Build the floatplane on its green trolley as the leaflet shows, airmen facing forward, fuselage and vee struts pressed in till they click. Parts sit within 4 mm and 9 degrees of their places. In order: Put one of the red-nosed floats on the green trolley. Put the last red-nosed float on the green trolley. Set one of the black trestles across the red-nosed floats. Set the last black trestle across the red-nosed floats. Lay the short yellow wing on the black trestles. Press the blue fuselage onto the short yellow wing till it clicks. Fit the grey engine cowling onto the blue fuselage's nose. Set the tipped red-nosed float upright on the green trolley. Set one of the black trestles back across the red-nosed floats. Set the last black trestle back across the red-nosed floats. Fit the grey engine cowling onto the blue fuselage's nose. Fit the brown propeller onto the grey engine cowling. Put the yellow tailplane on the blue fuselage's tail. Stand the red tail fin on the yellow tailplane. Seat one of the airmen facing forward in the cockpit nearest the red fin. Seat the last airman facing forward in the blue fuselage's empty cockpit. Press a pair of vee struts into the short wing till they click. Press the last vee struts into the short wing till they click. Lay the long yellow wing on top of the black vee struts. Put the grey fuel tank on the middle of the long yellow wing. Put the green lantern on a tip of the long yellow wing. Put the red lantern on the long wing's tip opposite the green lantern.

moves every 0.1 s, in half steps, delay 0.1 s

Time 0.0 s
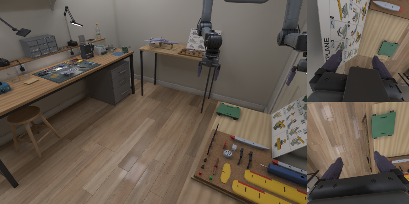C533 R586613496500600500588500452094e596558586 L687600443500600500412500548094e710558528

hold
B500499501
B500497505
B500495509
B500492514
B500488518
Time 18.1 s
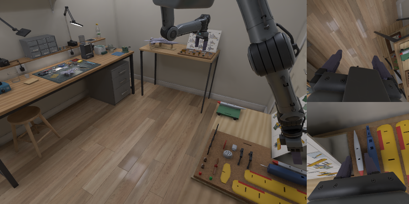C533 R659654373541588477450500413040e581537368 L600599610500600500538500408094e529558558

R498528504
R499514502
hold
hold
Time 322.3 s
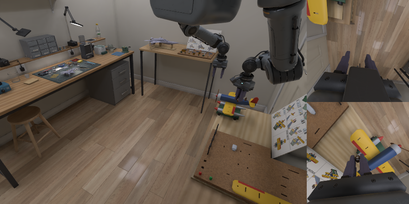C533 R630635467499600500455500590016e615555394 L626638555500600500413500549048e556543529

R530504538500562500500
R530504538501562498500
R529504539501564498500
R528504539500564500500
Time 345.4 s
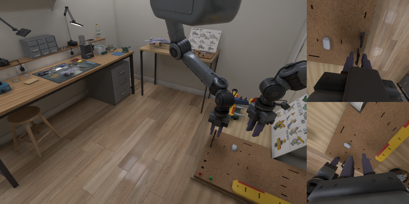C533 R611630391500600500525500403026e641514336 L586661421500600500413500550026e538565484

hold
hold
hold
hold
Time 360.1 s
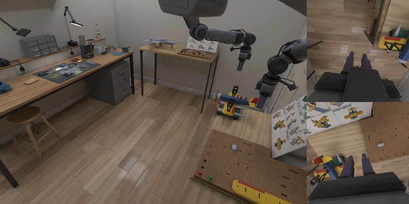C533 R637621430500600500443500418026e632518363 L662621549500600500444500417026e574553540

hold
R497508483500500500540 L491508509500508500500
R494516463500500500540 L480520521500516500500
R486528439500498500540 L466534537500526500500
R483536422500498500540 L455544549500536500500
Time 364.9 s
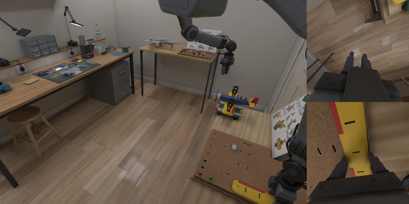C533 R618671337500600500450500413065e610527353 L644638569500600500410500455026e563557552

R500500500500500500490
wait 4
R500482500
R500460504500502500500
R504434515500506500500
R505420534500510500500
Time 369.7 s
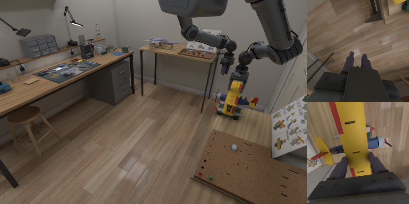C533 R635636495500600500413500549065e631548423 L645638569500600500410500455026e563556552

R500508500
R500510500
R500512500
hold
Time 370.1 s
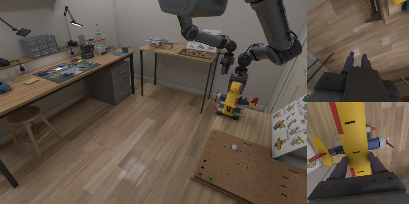C533 R635638495500600500413500549065e631548423 L644638569500600500410500455026e563556552

hold
hold
hold
R500502500500500500511
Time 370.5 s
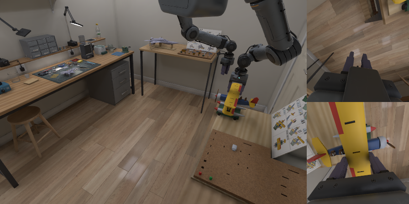C533 R635639495500600500413500549065e631548423 L644638569500600500410500455026e563556552

hold
hold
hold
hold
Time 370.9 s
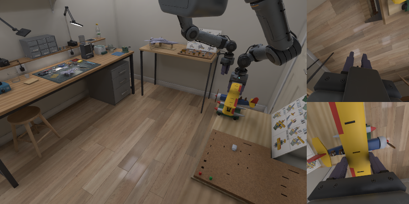C533 R635639495500600500413500549065e631548423 L645638569500600500410500455026e563556552

R500500500
hold
hold
R500480500
R498462495
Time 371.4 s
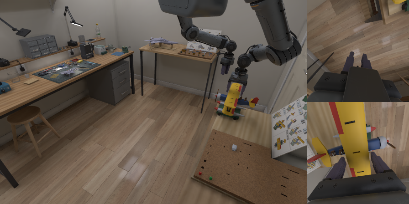C533 R635639495500600500413500549076e631548423 L644638569500600500410500455026e563556552

R493456474e516488472
R486458448500500500460e529478452
R479472422e534466432
R472490405e531460417
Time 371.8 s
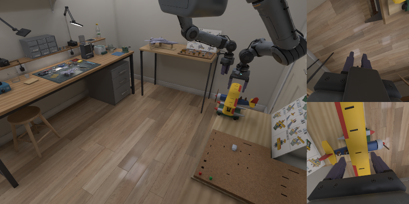C533 R634630489501600501413500549076e634545417 L644638569500600500410500455026e563557552

R468500399e513470408
R467504396e495480403
R468508399
R470512400499502502500
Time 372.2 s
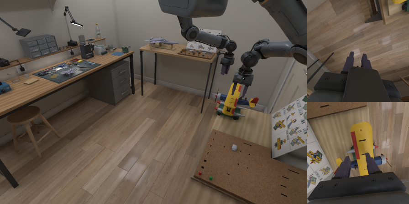C533 R626629464500600501413500549036e636538391 L645638569500600500411500455026e563557552

R470516400e464478403
R470520400
R469526401
R473530403
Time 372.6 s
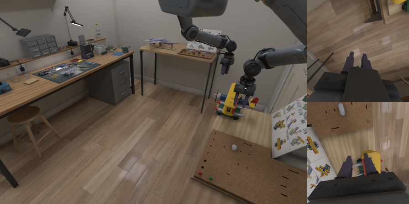C533 R620632445500600500413500550036e630533375 L644638569500600500410500455026e563556552

R471534402
R472540405
R474548410
R476556419
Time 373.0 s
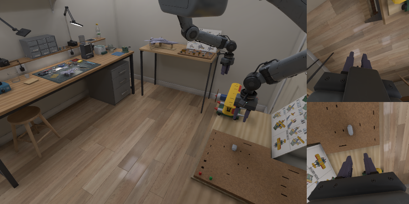C533 R613640423500600500413500550036e623525360 L644638569500600500410500455026e563556552

R480572434
R483582449
R490574470e493532519
R496558485
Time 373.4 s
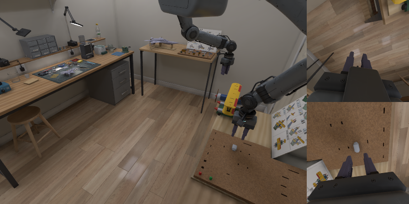C533 R609656408500600500413500550036e617527357 L644638569500600500410500455026e563556552

R500538496
R498522499
hold
R500502500
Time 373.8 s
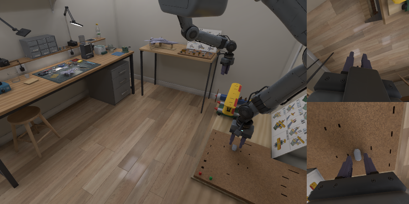C533 R608665406500600500413500550036e617532361 L644638569500600500410500455026e563556552

hold
hold
hold
R500512500502500501500
R500524500
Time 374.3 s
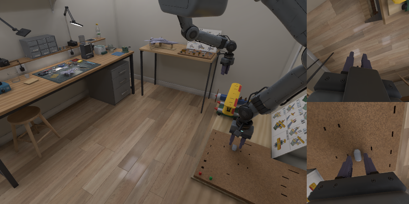C533 R608665406500600500413500550036e617532361 L644638569500600500410500455026e563556552

R499524502
R502516501
R503508499
hold
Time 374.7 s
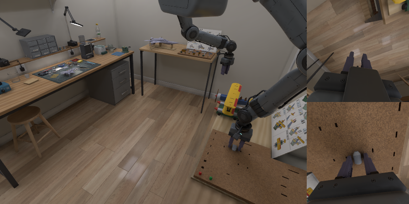C533 R608670406499600501413499550036e616535363 L644638569500600500410500455026e563556552

hold
R500500500500500500464
hold
hold
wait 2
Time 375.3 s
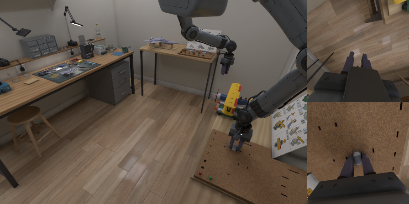C533 R608670406499600501413499550021e616536364 L644638569500600500410500455026e563556552

hold
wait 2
R500480500
R502456505500498500500
R507436521500488500500
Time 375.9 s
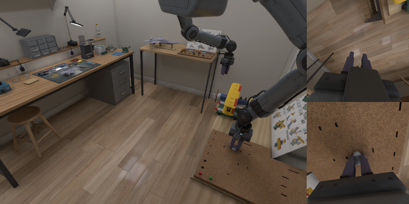C533 R608668406499600501413499550019e616534363 L644638569500600500410500455026e563556552

R512422542500478500500
R519420561500468500500
R521424573500460500500e535486515
R521430582500456500500
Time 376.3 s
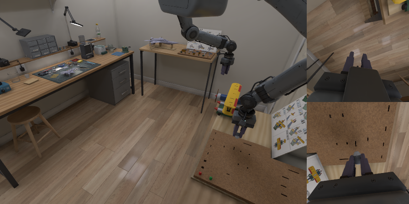C533 R611652414500600501407499536019e620527359 L644638569500600500410500455026e563556552

R524434586500456500500
R525440589500452500500
R526446591498450499500
R527454597498450499500
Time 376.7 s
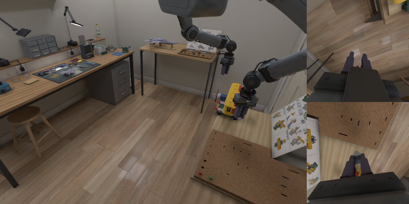C533 R616637433500600501400500501019e628528367 L644638569500600500410500455026e563557552

R528460599500448500500e550520592
R528470599499446502500
R529478602498444499500
R529490607500444500500
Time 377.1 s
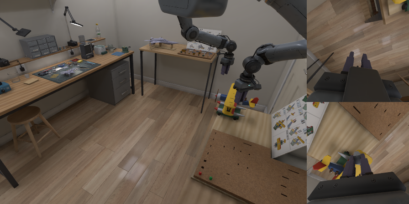C533 R623628458499600501410500457019e640533392 L645638569500600500411500455026e563557552

R529500607500444500500
R528508599501446498500
R526514591501450498500
R520520571500462500500
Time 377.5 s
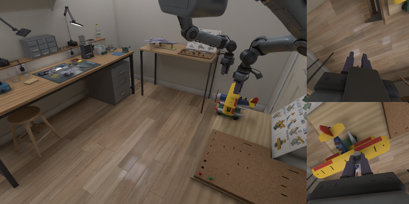C533 R629628478500600500432500426019e644535409 L645638569500600500410500455026e563557552

R515522550500474500500
R507520526501486498500
R503516508501494498500
R500510500
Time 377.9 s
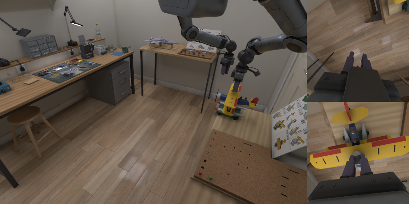C533 R632632490500600500450500413019e644535422 L645638569500600500410500455026e563557552

hold
hold
R500504500
R500508500
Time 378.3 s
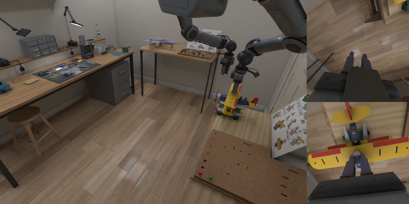C533 R632634490500600500451500413019e643536422 L644638569500600500410500455026e563557552

R500508500502500501500
R500508500
R500510500
R500510500
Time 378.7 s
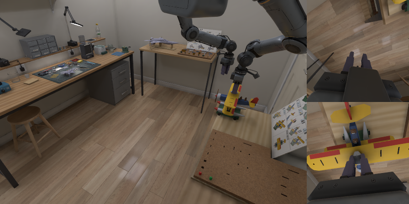C533 R632636490500600501451501413019e643536422 L645638569500600500410500455026e563557552

R500506500
hold
hold
R500500500500500500517
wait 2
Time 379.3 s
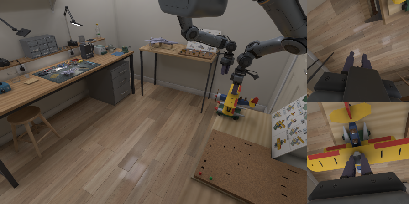C533 R632637490500600501451501413019e642537422 L644638569500600500410500455026e563557552

hold
hold
hold
hold
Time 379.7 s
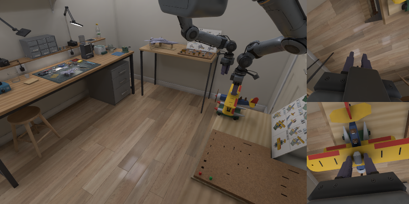C533 R632637490500600501451501413036e642537422 L644638569500600500410500455026e563557552

hold
R498480499
R496460494500504500500
R490456475500514500500
R477464452499524502490
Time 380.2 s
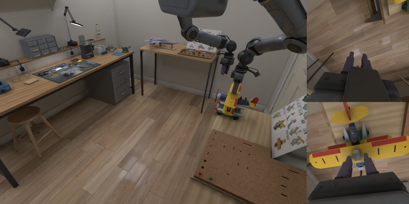C533 R632631489500600501448501414036e644535421 L645638569500600500410500455026e563557552

R461482426499538502500e496500433
R453500411500548500500e486504417
R447510401498552499500
R447512401499552502500
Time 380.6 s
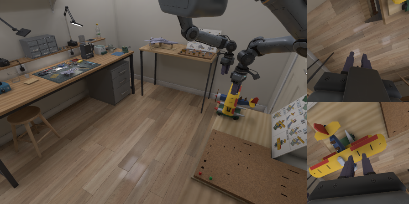C533 R621628469500600501421501438026e641536401 L644638569500600500410500455026e563557552

R449514402499552502500
R449518401500552500500
R449520402500552500500
R449520402499552502500
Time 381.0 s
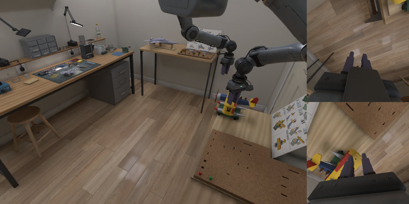C533 R611632450500600501405500469026e635535384 L644638569500600500410500455026e563557552

R450522403500550500500
R450524403500550500500
R450526403500550500500e460458428
R451526406500550500500e464458439
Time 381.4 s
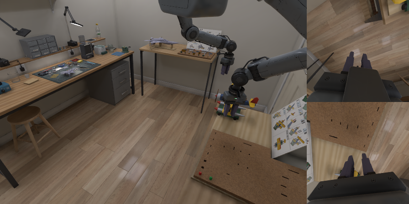C533 R600637428500600500400500509026e624529364 L644638569500600500410500455026e563557552

R451528406500552500500e460466446
R449532405502550501500e464472457
R451532406503550499500e470476467
R455534408501550498500
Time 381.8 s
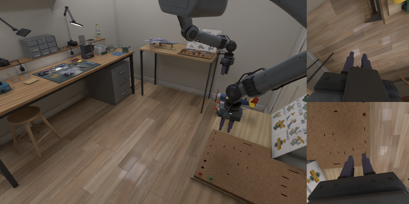C533 R588643407499600500411499546026e616522353 L644638569500600500410500455026e563557552

R452536409500550500500
R452538409500550500500
R453538407500548500500
R452540409500548500500
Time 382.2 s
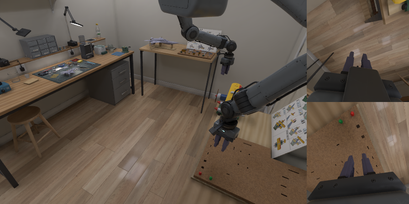C533 R578652386500600500435500576026e609520348 L644638569500600500410500455026e563557552

R453540411500548500500
R456538419500544500500
R465534435500534500500
R476530454500524500500
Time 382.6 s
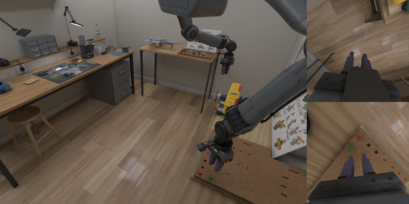C533 R568660367499600500465500594026e602523347 L644638569500600500410500455026e563557552

R488524474498514499500
R494518490498506499500
hold
hold
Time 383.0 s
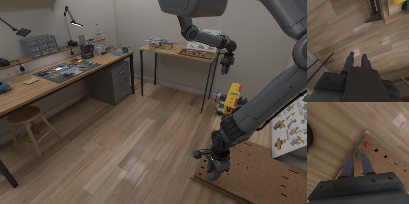C533 R565665362500600500474500597026e598528349 L644638569500600500410500455026e563557552

hold
hold
R500514500
R500526500
R500526500
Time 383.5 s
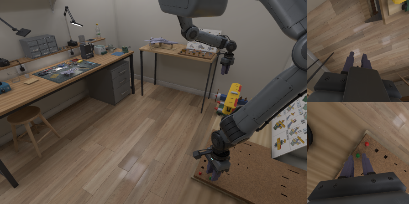C533 R565666362500600500474500597026e598529349 L645638569500600500410500455026e563557552

R501518498e501516512
R501508498
hold
hold
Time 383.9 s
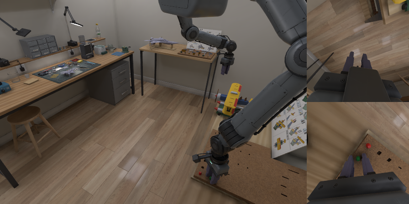C533 R565670362500600500474500597026e597532351 L645638569500600500410500455026e563557552

R498500499500500500474
R500500500
hold
hold
hold
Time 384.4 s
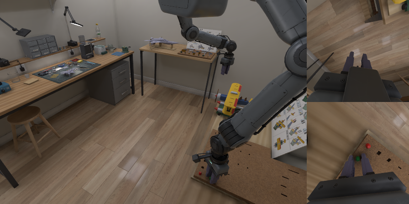C533 R565670362500600500474500597017e597532351 L644638569500600500410500455026e563557552

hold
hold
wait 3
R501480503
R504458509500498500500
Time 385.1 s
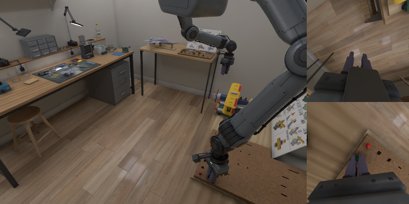C533 R565669362500600500474500597010e598531350 L644638569500600500410500455026e563557552

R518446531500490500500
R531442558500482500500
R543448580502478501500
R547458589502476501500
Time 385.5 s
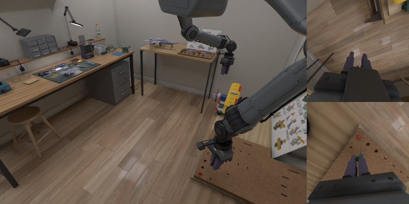C533 R570658371500600500465500594011e602524347 L644638569500600500410500455026e563557552

R550464592500474500500
R549466594500474500500
R549466594500474500500
R550466592500474500500e531506518
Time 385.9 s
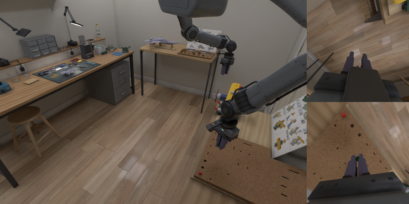C533 R581649392500600500447500585010e608520348 L644638569500600500410500455026e563557552

R549468594500474500500e533512523
R551470595500474500500e530518529
R549472594500474500500
R551472595500474500500
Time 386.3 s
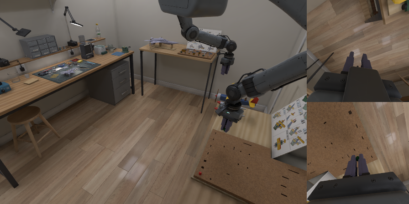C533 R592642413500600500431500572010e615522353 L644638569500600500410500455026e563557552

R549472594499474502500
R549474594499474502500
R551476595500472500500
R551476595498472499500e543542584
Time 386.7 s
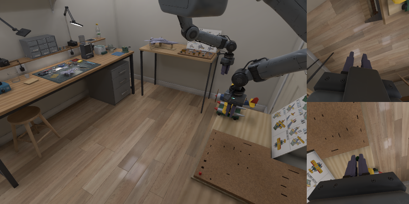C533 R605635437500600501416500555010e623533367 L644638569500600500410500455026e563556552

R551478595497472501500e545538592
R551480595499472502500e542530595
R549482594500474500500
R550482597498474499500
